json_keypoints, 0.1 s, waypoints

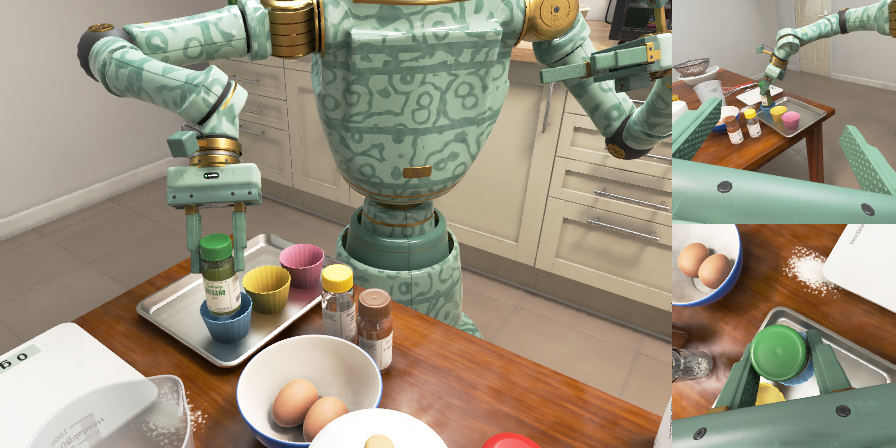R 559 -361 117, 58 -3 -82, -6 -100 0, 41. L 397 157 291, 12 -99 -7, -93 -8 -36, 110. Camera 1115 -265 470, -87 9 -49, 11 99 -3
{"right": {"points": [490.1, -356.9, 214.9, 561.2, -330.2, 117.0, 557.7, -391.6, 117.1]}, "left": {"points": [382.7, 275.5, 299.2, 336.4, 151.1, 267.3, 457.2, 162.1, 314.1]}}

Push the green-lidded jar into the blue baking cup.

{"right": {"points": [488.8, -356.5, 195.6, 558.9, -349.7, 97.9, 557.7, -371.2, 97.9]}, "left": {"points": [382.2, 275.6, 299.3, 336.0, 151.2, 267.5, 456.7, 162.2, 314.3]}}
